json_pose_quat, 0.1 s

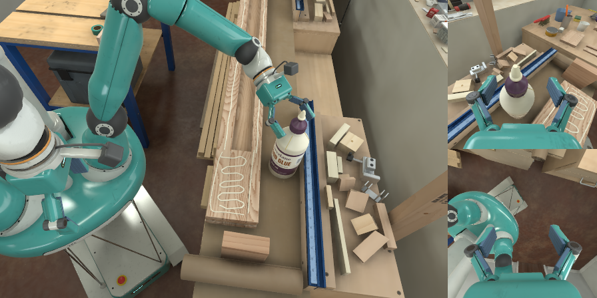R 366 61 305, 0 0 -100, 87 -50 0, 96. L 443 551 209, 90 -3 -43, -3 -100 0, 92. Camera 659 124 724, -44 38 -82, 62 78 3
{"right": {"position": [0.366, 0.061, 0.305], "rotation": [0.000, 0.867, 0.499, -0.001], "gripper": 0.096}, "left": {"position": [0.443, 0.551, 0.209], "rotation": [0.009, 0.844, -0.015, 0.536], "gripper": 0.092}}

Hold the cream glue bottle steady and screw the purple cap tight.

{"left": {"position": [0.442, 0.551, 0.209], "rotation": [0.009, 0.844, -0.015, 0.537], "gripper": 0.096}}
